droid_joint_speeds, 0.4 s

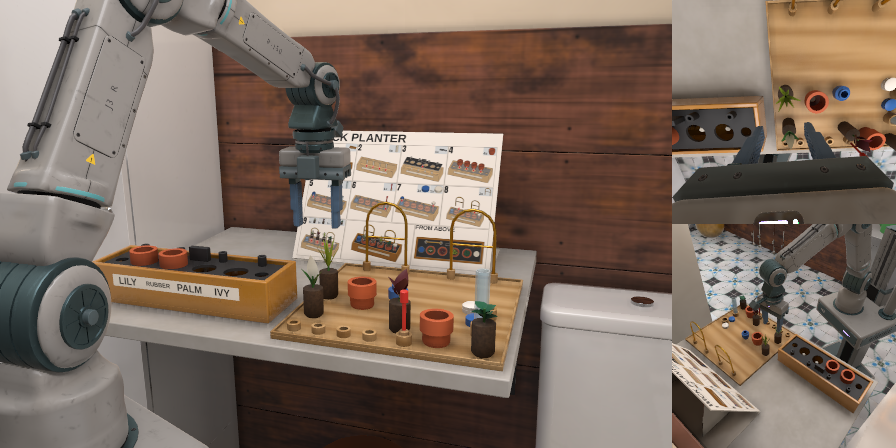R joints -22 24 -16 94 7 63 -20, 566 85 160, 0 0 -100, 41 -91 0, 57. Torso joints 491. Camera -190 -641 427, 72 65 -25, 67 -75 -2

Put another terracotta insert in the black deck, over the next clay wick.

[0.38, 0.28, 0.11, -0.09, 0.05, -0.22, -0.77, 0.49, 0.000]
